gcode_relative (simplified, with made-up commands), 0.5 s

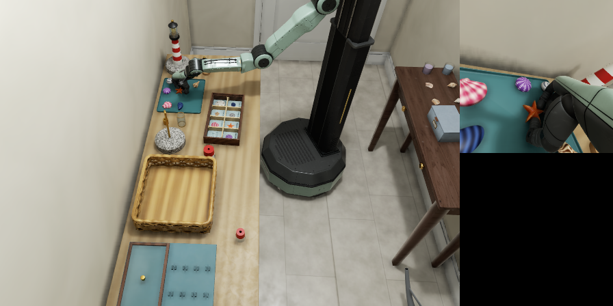R 764 -210 1, 1 0 -100, 44 -90 0, 11, tips 22 34 129, 24 76 130, 8 53 90, -13 48 80. Base. Camera 1041 1440 1522, -20 -59 -79, -94 33 0

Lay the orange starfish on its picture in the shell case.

G91 G1 X0.2 Y0.3 Z9.1 A0.0 B0.0 C0.0 S0.0
M100 (thumb) -0.1 2.7 -0.2
M100 (index) 0.1 -1.5 -0.2
M100 (middle) 0.0 -0.3 -6.9
M100 (ring) 0.0 0.1 -5.1
